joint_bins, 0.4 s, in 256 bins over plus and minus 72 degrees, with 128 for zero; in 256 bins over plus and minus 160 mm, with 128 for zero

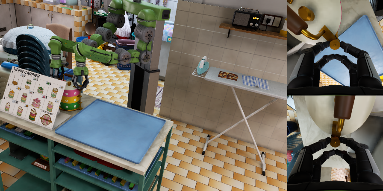R joints -20 55 1 54 124 143 105, 642 12 1003, 0 0 -100, 77 64 0, 18, tips 18 -16 145, 18 17 146, -18 5 142, -18 -5 142. L joints -2 -2 84 28 125 141 116, 546 186 1003, 0 0 -100, -98 19 0, 21, tips 19 18 146, 18 -20 147, -18 -6 142, -18 5 143. Torso joints 757. Base. Camera 1158 1604 1761, -56 -69 -46, -81 58 11

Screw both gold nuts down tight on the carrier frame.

128 125 128 133 124 133 152 6 128 128 128 128 128 128 128 128 128 128 128 128 128 128 128 128 128 128 128 12 128 128 129 128 127 128 128 127 128 128 129 128 128 128 128 128
